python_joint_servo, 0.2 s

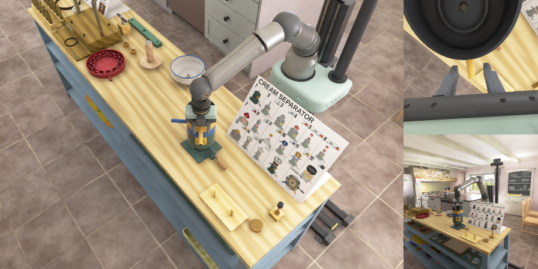R joints -18 45 -24 72 19 67 122, 668 42 1038, 0 0 -100, -77 64 0, 42. Torso joints 578. Base. Camera 1159 660 2049, -38 -47 -80, -78 62 0
arm.servo_j([-0.307, 0.790, -0.422, 1.254, 0.324, 1.164, 2.132])
arm.gripper.move(0.042)
torso.move(0.578)
base.move(0.000, 0.000, 0.000)

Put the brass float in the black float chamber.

arm.servo_j([-0.341, 0.774, -0.411, 1.232, 0.331, 1.183, 2.159])
arm.gripper.move(0.045)
